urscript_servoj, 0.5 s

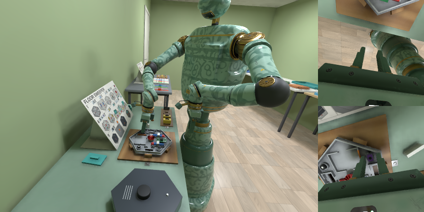R joints 61 6 -98 71 79 -86 -51, 439 -15 53, 13 -8 -99, -50 -87 0, 29. L joints 59 49 -101 131 78 -95 87, 252 179 122, 0 0 -100, -50 -87 0, 32. Torso joints 452. Base. Camera 725 675 512, -45 -81 -38, -89 46 6
servoj([1.0698, 0.1030, -1.7041, 1.2321, 1.3774, -1.5087, -0.8830]) # right
rq_move(188) # right
servoj([1.0332, 0.8538, -1.7603, 2.2898, 1.3545, -1.6549, 1.5213]) # left
rq_move(182) # left
set_torso([0.452])
set_base([0.000, 0.000, 0.0000])

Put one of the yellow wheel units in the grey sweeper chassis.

servoj([1.0852, 0.3279, -1.7671, 1.6817, 1.3897, -1.5917, -0.6401]) # right
servoj([1.0316, 0.8533, -1.7605, 2.2875, 1.3525, -1.6529, 1.5194]) # left
set_base([0.000, 0.000, 0.0001])
